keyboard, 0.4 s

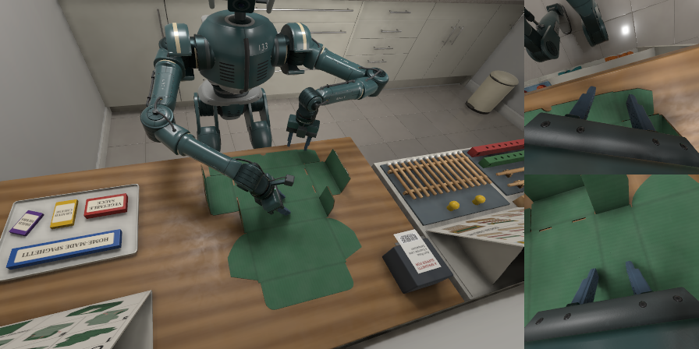R 141 693 446, 59 79 14, 23 -1 -97, 50. L 209 684 718, 1 100 0, 97 -1 -23, 56. Base. Camera 712, 8 77 63, 99 -10 0

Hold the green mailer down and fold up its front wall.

L> a12 r11 s7 e6 z39
